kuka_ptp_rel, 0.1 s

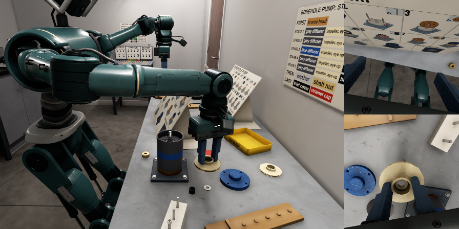R joints 92 51 -98 75 -87 85 -89, 538 -358 136, -2 0 -100, -92 -39 2, 31. L joints 116 33 -98 107 -68 89 -108, 404 101 280, 0 0 -100, 0 -100 0, 110. Torso joints 413. Base. Camera 433 -846 457, 1 93 -37, 100 0 1

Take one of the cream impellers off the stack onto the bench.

R: PTP_REL {A1 -2.29, A2 -1.35, A3 -0.11, A4 -3.98, A5 -0.13, A6 -2.08, A7 -2.54}
R: GRIP(26.5)
